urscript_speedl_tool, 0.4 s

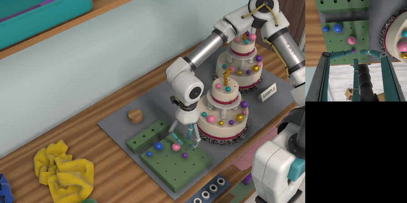R 86 1032 801, 1 100 1, 99 -1 12, 28, tips 0 -21 200, 18 10 200, -18 10 200. Camera 1158, -3 71 70, 100 4 0

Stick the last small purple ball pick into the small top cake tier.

speedl(in_tool([-0.012, -0.009, 0.028, 0.00, 0.00, 0.00]), a=5)
rq_move(214)
set_thumb([0.000, 0.000, 0.000])
set_index([0.000, 0.000, 0.000])
set_middle([0.000, 0.000, 0.000])
